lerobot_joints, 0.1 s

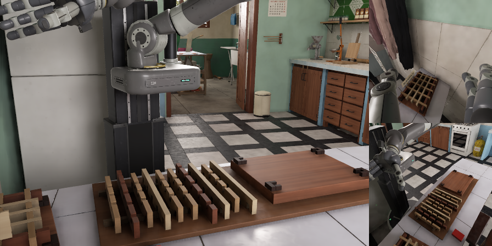R joints -43 66 -111 146 117 39 4, 354 -424 436, 30 -89 -34, -95 -31 0, 152, tips 0 -93 176, 30 117 164, 0 90 178, -30 117 164. Torso joints 861. Base. Camera 1189 -522 415, -83 50 -26, 51 86 0
{"j1.pos": -43.3, "j2.pos": 65.8, "j3.pos": -111.1, "j4.pos": 145.6, "j5.pos": 117.0, "j6.pos": 38.9, "j7.pos": 4.1, "grip.pos": 100, "thumb_x.pos": 0.0, "thumb_y.pos": -92.7, "thumb_z.pos": 175.8, "index_x.pos": 30.3, "index_y.pos": 116.5, "index_z.pos": 163.8, "middle_x.pos": 0.0, "middle_y.pos": 90.2, "middle_z.pos": 178.2, "ring_x.pos": -30.3, "ring_y.pos": 116.5, "ring_z.pos": 163.8, "t1.pos": 861.0, "forward.pos": 0.0, "left.pos": 0.0, "turn_left.pos": 0.0}

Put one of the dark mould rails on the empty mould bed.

{"j1.pos": -43.3, "j2.pos": 65.8, "j3.pos": -111.1, "j4.pos": 145.6, "j5.pos": 117.0, "j6.pos": 38.9, "j7.pos": 4.1, "grip.pos": 100, "thumb_x.pos": 0.0, "thumb_y.pos": -92.3, "thumb_z.pos": 176.1, "index_x.pos": 30.3, "index_y.pos": 124.2, "index_z.pos": 157.1, "middle_x.pos": 0.0, "middle_y.pos": 90.1, "middle_z.pos": 178.2, "ring_x.pos": -30.3, "ring_y.pos": 124.2, "ring_z.pos": 157.1, "t1.pos": 861.1, "forward.pos": 0.2, "left.pos": 0.0, "turn_left.pos": 0.0}
